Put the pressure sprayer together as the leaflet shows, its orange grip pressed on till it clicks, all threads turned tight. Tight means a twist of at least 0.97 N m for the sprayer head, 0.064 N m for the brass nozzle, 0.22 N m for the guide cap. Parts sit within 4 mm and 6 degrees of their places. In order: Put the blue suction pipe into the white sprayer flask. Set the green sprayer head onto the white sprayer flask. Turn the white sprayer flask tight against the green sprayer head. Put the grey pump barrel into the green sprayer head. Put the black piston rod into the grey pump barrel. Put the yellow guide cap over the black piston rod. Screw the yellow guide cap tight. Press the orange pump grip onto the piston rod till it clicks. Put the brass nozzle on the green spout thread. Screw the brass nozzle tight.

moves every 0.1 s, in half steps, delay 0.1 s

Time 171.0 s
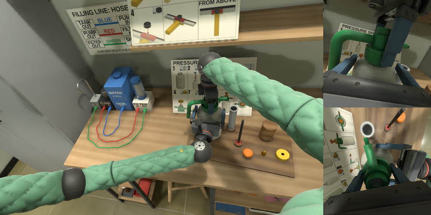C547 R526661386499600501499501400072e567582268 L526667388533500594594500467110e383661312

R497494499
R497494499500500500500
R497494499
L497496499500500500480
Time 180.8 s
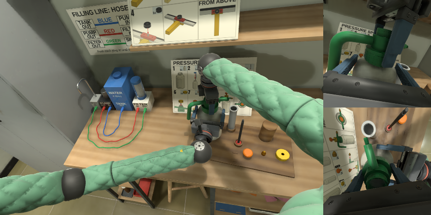C547 R526662386499600500501500400072e567582268 L526668388534501594594500466107e383662312

R497502499500546500500 L497500497
R497502499500568500500 L497500499
R497504499500576500500 L497500499500498500500
R497502499500570500500
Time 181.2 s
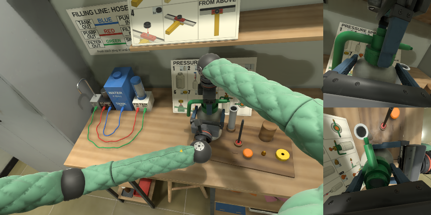C547 R526662386500600500475500403072e566582268 L526668388534500594594500466107e383661312

R497502499500558500500
R496502500501544502500e495508508 L496504500
hold
hold
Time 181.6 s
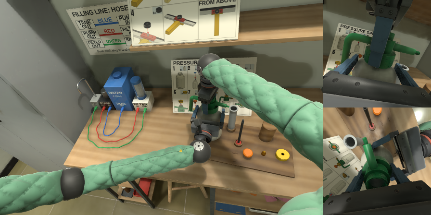C547 R526662386500600501443500418072e566584268 L526667388536499593593500464104e382661313

hold
R497500499500500500500
R496498500500492500523
R497498499500492500500
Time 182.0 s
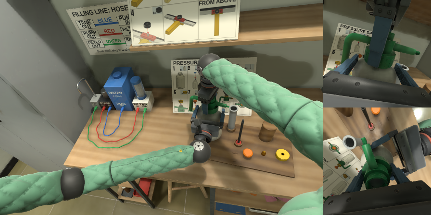C547 R526662386500600501443501418072e566583268 L526667388535499594594500465103e383661313

hold
hold
R496490500
R496464500
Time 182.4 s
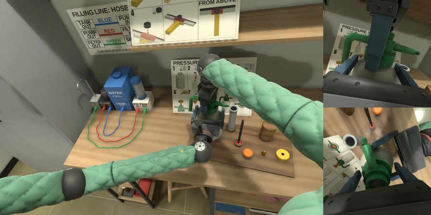C547 R526663386500600501445500416095e566583268 L526667388533499594594500467103e384661312

R497434499
R497412499
R499412496501500502500
R509426496505498507500
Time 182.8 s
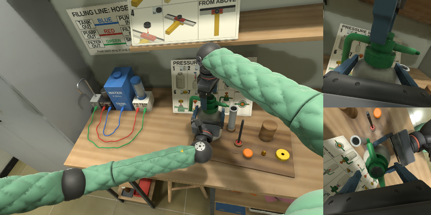C547 R526649386500600501445501416095e568579267 L526667388533499594594500467103e384661312

R526452496506498510460e511484483
R560476494508496514460
R589490492511496517460
R608506486513496523460
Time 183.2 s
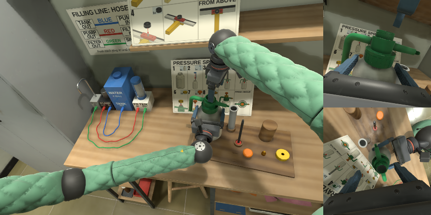C547 R535641385491599506447500415082e571575262 L526667388533499594594500467103e384661312

R605524488516496524500 L495508498498500501510
R579556493518496523500e502534471
R542582499516496524500e493544488 L496506500
R510584503510496515500 L496492500
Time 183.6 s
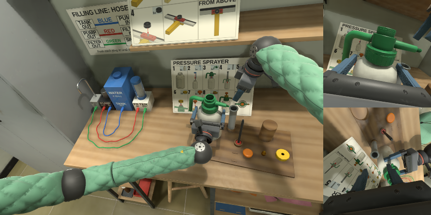C547 R554650384474595515450500414053e574579250 L526669388533500594594500467110e383661312

R491566504507498508500 L496488500
R484534504
hold
R495498498
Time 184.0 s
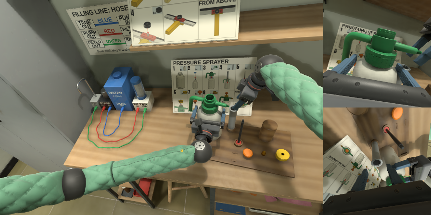C547 R554662385468593519451500413053e573585249 L526667389533500594594500467110e383662312

hold
hold
L497498499
hold
